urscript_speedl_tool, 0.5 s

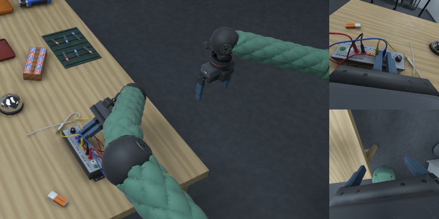R 292 1055 1173, 0 100 0, 79 0 61, 110. L -126 1158 1011, -73 49 -49, -55 0 83, 11. Camera 1214, 9 70 71, 99 -12 0

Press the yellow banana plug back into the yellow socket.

speedl(in_tool([-0.002, 0.000, -0.001, 0.00, 0.00, 0.00]), a=5) # right
rq_move(0) # right
speedl(in_tool([0.011, -0.003, -0.083, 0.00, 0.00, 0.00]), a=5) # left
rq_move(231) # left
